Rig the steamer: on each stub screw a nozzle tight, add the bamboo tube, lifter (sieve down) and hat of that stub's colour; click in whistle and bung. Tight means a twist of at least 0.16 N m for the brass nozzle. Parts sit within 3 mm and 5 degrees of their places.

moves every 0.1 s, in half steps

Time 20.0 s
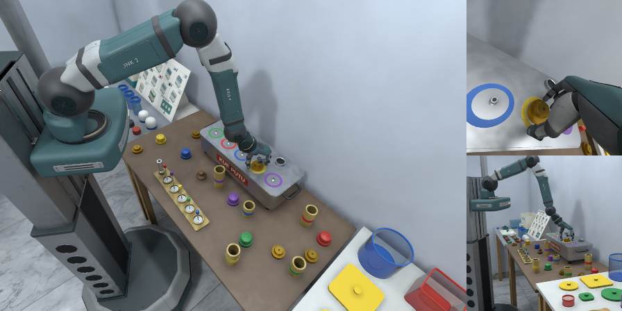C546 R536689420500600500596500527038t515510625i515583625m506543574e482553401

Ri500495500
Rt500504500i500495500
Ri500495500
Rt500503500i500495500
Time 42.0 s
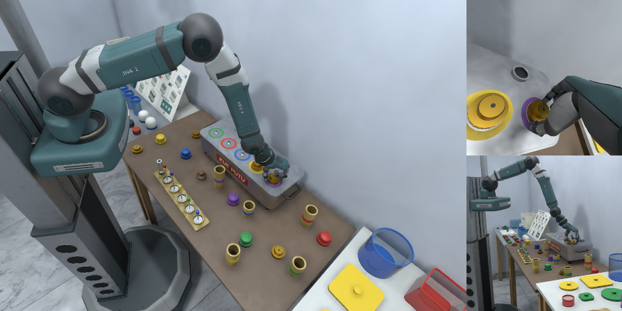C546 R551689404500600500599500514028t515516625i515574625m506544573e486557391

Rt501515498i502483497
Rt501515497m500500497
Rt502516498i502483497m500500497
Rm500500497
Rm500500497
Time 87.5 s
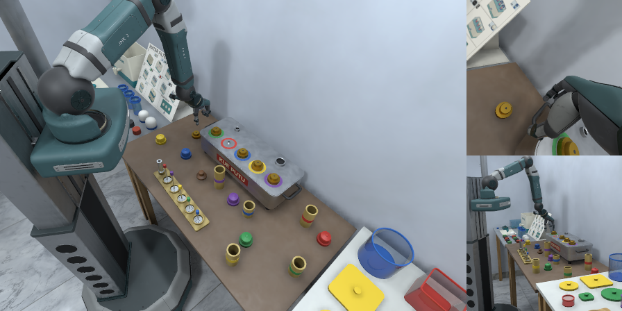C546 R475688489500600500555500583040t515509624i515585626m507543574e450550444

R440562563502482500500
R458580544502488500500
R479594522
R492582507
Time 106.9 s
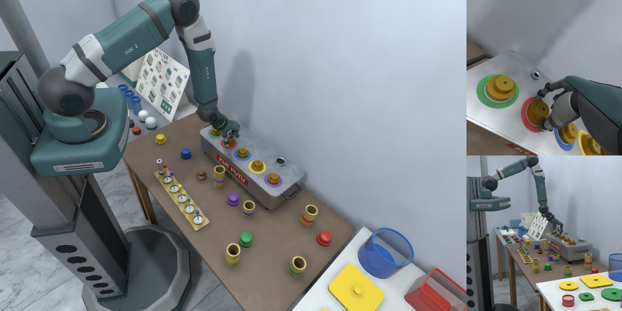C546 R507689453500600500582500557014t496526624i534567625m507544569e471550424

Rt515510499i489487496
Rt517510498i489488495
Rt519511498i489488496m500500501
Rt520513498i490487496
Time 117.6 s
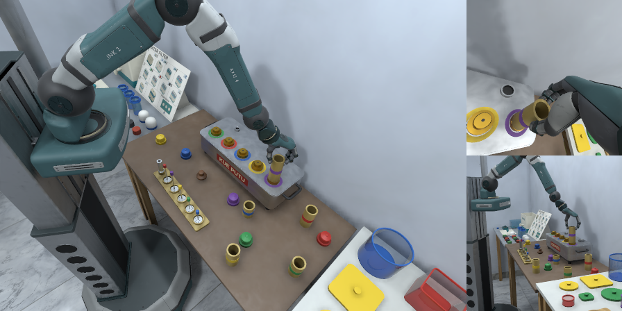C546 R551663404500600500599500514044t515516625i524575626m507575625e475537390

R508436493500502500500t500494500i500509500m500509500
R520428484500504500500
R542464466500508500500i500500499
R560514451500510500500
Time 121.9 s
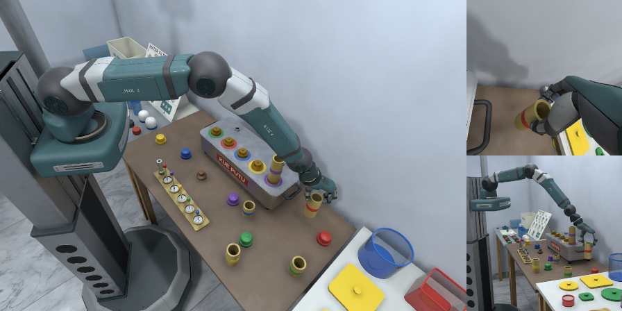C546 R585683378501600500600499496038t515518624i524571625m507572625e491571377

R487394514500498502500
R484396517500498502500
R479398522500496500500
R472400527500496500500
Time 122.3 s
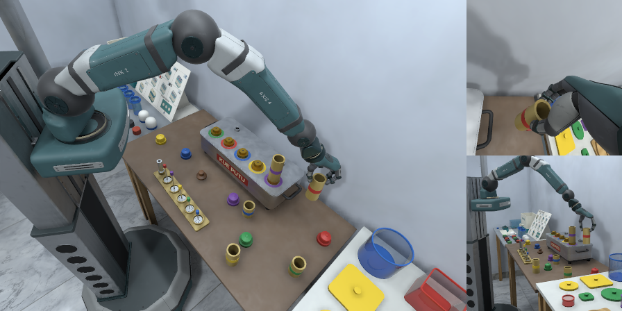C546 R580658382501600500600499499038t515518624i524571625m507572625e485552379

R464406535500494502500
R456414544500492502500
R448426552500490502500
R440438561500490500500
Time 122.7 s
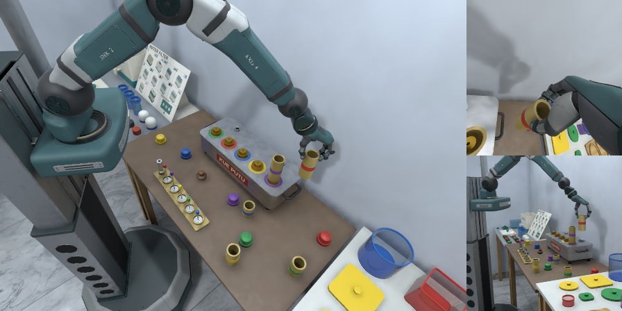C546 R570641391500600500600500505038t515518624i524571625m507572625e474535383

R432454567500488500500
R429468573500486502500
R426484576500486502500
R424498578500484502500
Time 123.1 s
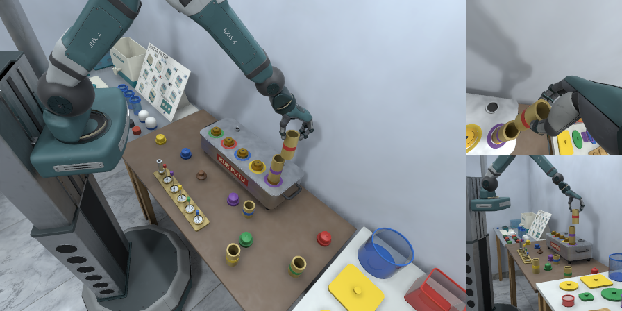C546 R555635406501600500599499515038t515518624i524571625m507572625e463524388

R424508578500484502500
R424516578500482502500
R424520578500482500500
R424522578502482500500
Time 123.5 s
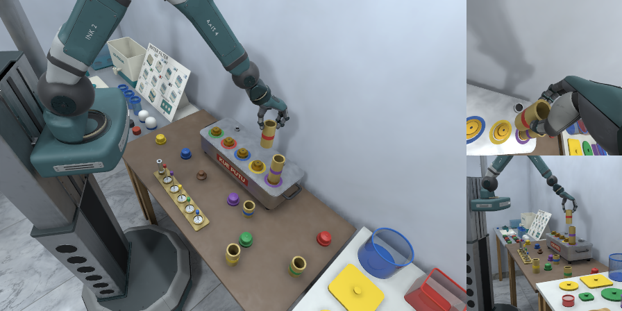C546 R539639422501600500596499529038t515518624i524571625m507572625e457520394

R426520576502482500500
R424520576500480502500
R424522578500478502500
R424524578500478500500
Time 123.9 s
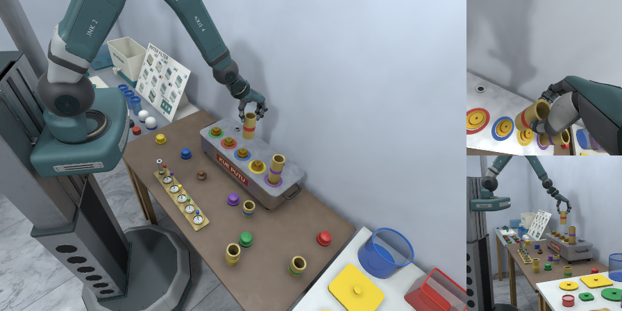C546 R523643438500600499590500543038t515518624i524571625m507572625e453518400

R424532576500478500500
R430542571500480502500
R442560559502484502500
R455574546502488500500
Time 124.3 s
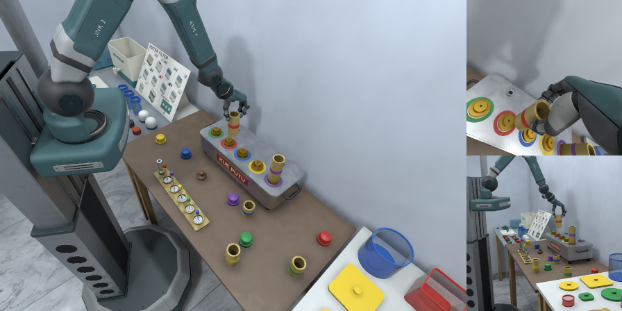C546 R509654451500600500584500555038t515518624i524571625m507572625e453522409

R474566527500492500500
R489546512
R495524503
hold
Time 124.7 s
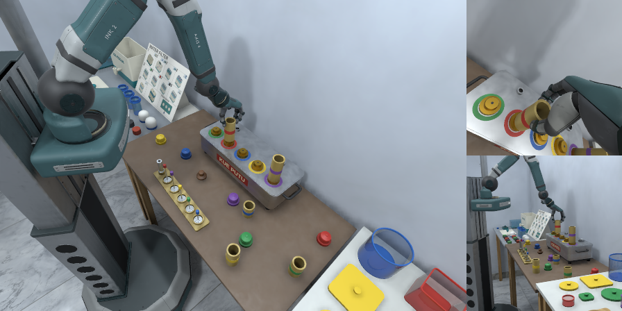C546 R507663453500600499582501557038t515518624i524571625m507572625e458528415

hold
hold
R499500504500500500500
R498500508500498500500
R499504506t500513498
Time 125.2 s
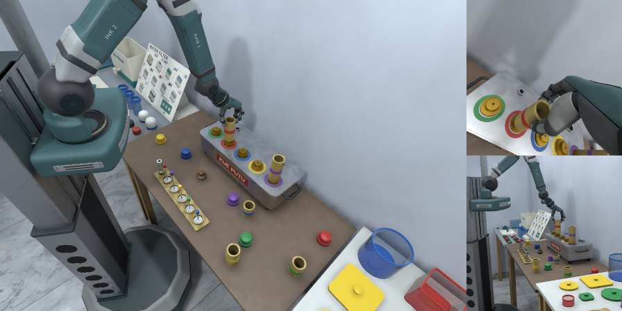C546 R507663455500600500582500558038t515518624i524571625m507572625e458529415

R500508502
R500514500
R500520500
R500522500
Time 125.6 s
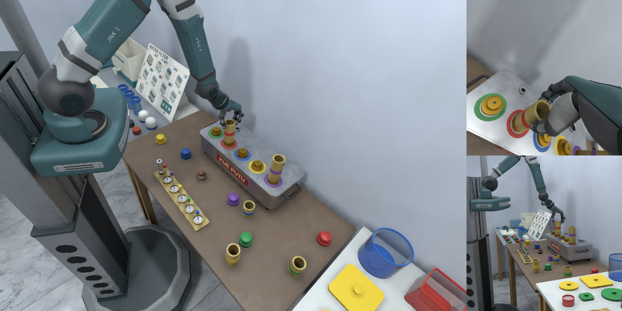C546 R507666455500600500582500558038t514518624i524571625m507572625e460531417

R500518500
hold
hold
hold
Rt501510499i500495499m499496499
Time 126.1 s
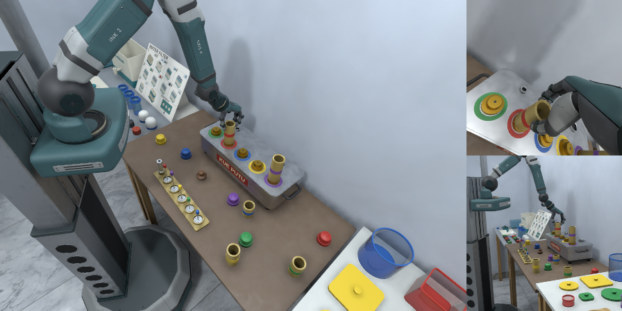C546 R507668455500600500582500558038t514518624i524570625m507572625e461532417

Rt500504500i500498500m500499500
R500500500t500499500i500501500m500501500
R500496500t500497500i500504500m501503500
R500484500t500495500i500505500m500505500
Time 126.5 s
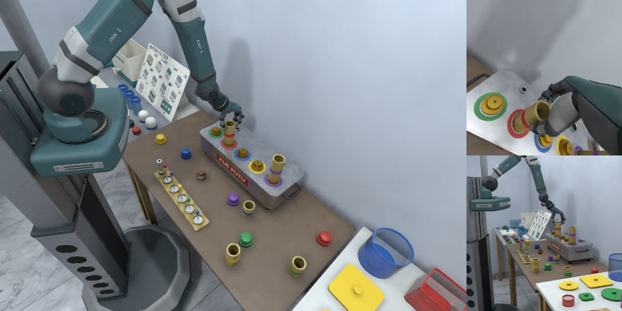C546 R507667455500600500582500558042t513516624i524572626m507573625e460532417

R498468498t501491500i500513500m500511500
R500456490500502500500t501493500i500510500m500509500
R507452479500506500500t501498500
R517474450500512500500t501501500
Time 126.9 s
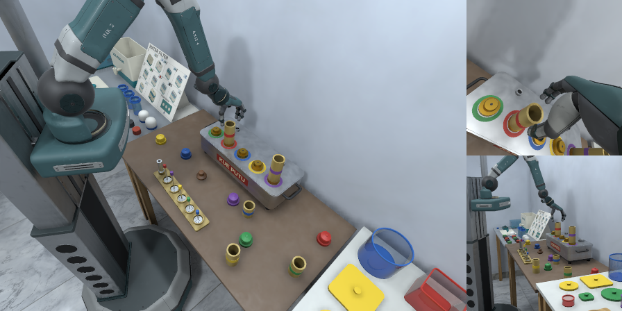C546 R507660453500600500582500557059t514508624i524583626m507583625e456526413

R525500421500518500500
R530518406500522500500
R533524403500524500500
R534526401500524500500
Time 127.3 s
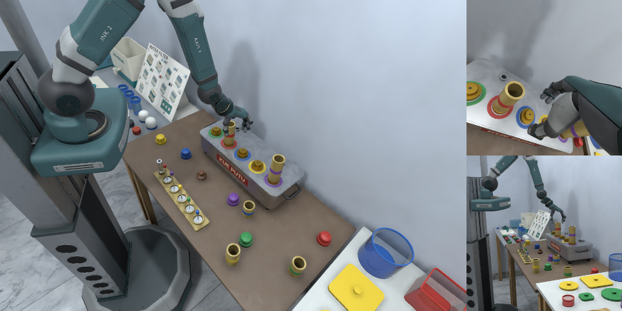C546 R512661437500600500589500545059t515510624i524584626m507584625e461526406

R532528398500524500500
R532528398500524500500
R530530400500524500500
R531534402498524500500
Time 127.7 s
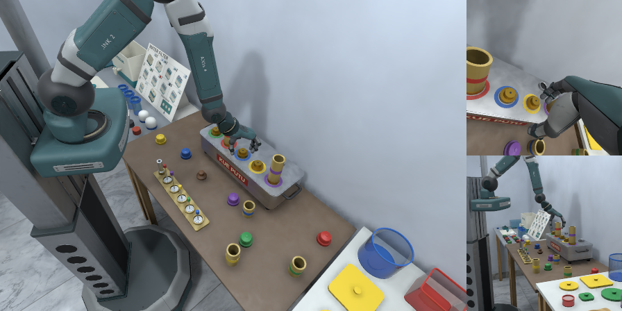C546 R519667414500600500597500525059t515510624i524584626m507584625e468530397

R528542406498522500500
R528554410498522498500
R526562416500520498500
R524572427500516500500
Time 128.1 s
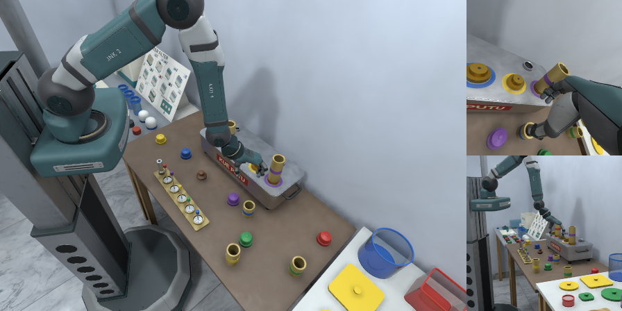C546 R525677398500600500599500511059t515510624i524584626m507584625e478540387

R517582440498514500500
R512590455500510500500
R509590469500506500500
R504570482
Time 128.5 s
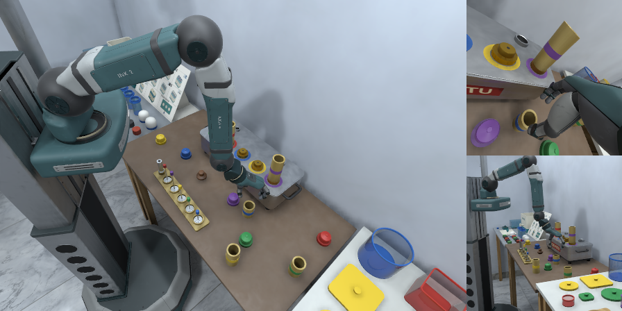C546 R528695387499600500600501502059t515510624i524584626m507584625e487557382

R502546492
R499522496500500498500
hold
hold
